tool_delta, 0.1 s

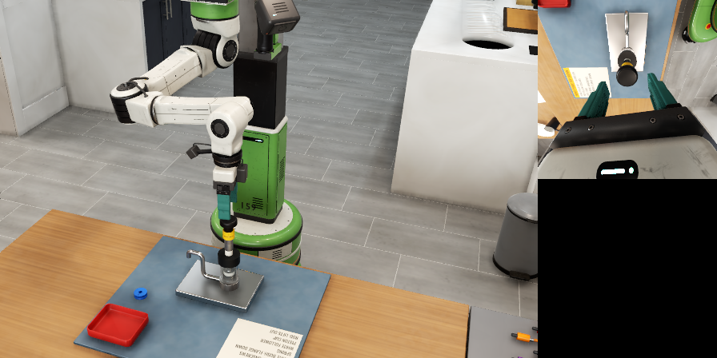R -82 801 1226, 0 100 0, 15 0 99, 68. Base. Camera 1078, 1 51 86, 100 -2 0

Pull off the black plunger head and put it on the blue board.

R498499519 B500500500
